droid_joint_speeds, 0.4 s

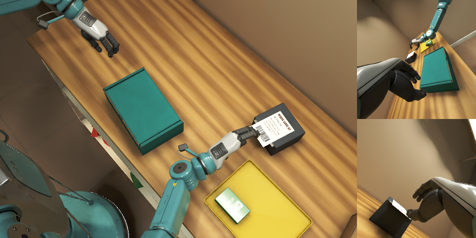R joints 29 29 -49 68 -76 -50 123, 627 -317 896, 81 -24 -53, 51 -15 85, 34, tips 15 22 124, 21 72 125, 4 72 125. L joints 52 43 -50 87 93 -61 -48, 512 171 965, 5 -16 -99, -30 94 -17, 30, tips 15 -24 125, 21 -69 125, 5 -69 126. Torso joints 375. Base. Camera 217 -461 1858, 29 31 -90, 71 -71 -2

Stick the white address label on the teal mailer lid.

[0.13, -0.17, -0.11, -0.52, -0.26, 0.00, 0.41, 0.64, 0.000, 0.000, 0.000, 0.000, 0.000, 0.000, 0.000, 0.000, 0.000, 0.00, 0.00, 0.00, 0.00, 0.00, 0.00, 0.00, 0.69, 0.000, 0.000, 0.000, 0.000, 0.000, 0.000, 0.000, 0.000, 0.000, 0.000, 0.000, 0.000, 0.000]
